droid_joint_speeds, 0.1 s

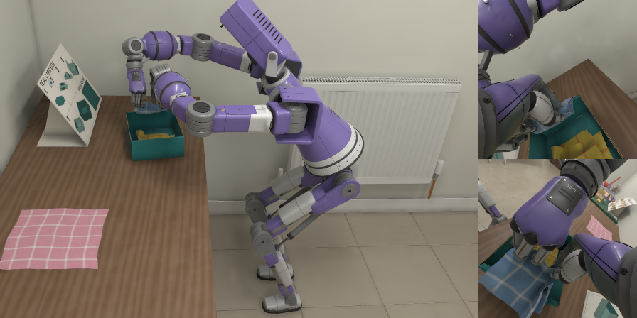R joints 136 28 -94 55 124 -87 -71, 617 -134 143, 2 -14 -99, -16 98 -14, 0, tips 16 37 124, 21 50 126, 2 47 125, -13 47 122. L joints 128 14 -82 83 101 -54 -15, 537 -144 143, 2 -14 -99, -16 98 -14, 1, tips 13 -34 125, 20 -50 125, 8 -49 126, -13 -48 122. Torso joints 279. Base. Camera 461 1681 1051, -11 -84 -54, -99 10 6

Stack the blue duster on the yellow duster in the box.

[-0.32, -0.01, 0.16, 0.22, -0.23, 0.22, 0.15, 1.00, 0.000, 0.000, 0.000, 0.000, 0.000, 0.000, 0.000, 0.000, 0.000, 0.000, 0.000, 0.000, -0.24, 0.21, -0.11, 0.23, -0.12, 0.15, -0.04, 1.00, 0.000, 0.000, 0.000, 0.000, 0.000, 0.000, 0.000, 0.000, 0.000, 0.000, 0.000, 0.000, 0.077, 0.000, 0.000, 0.00]
